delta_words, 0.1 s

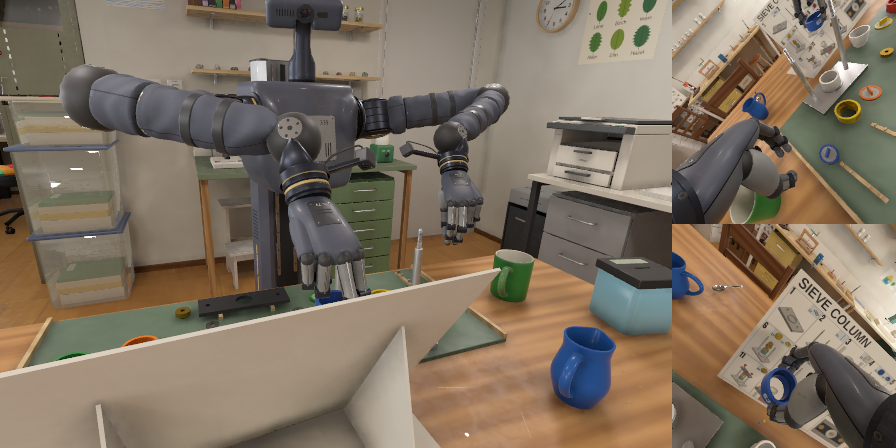R 6 246 428, 0 100 0, 45 0 -89, 50, tips 15 13 124, 24 78 126, 6 78 125, -10 43 57, -22 41 52. L 247 269 767, 0 100 0, -4 0 100, 27, tips 15 -26 124, 23 -68 125, 7 -68 125, -10 -40 66, -21 -39 60. Base. Camera 411, 1 31 95, 100 -2 0

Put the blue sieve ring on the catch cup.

R right 41 up 6 away 31 tipaway 0 close 15t501510499i499495499m500496499r500500500l501500501 L away 1 tipaway 0 open 1t500500500i500499500m500500500r500500500l499500500 B500500500
